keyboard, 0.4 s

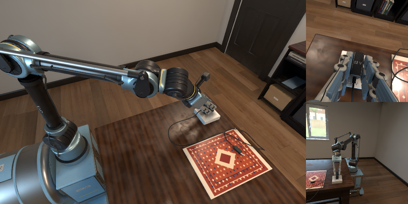R 223 526 475, 62 74 26, 37 1 -93, 24. Camera 599, -2 72 69, 100 3 0

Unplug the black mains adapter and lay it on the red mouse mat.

> a1 r14 i1 l2 x24
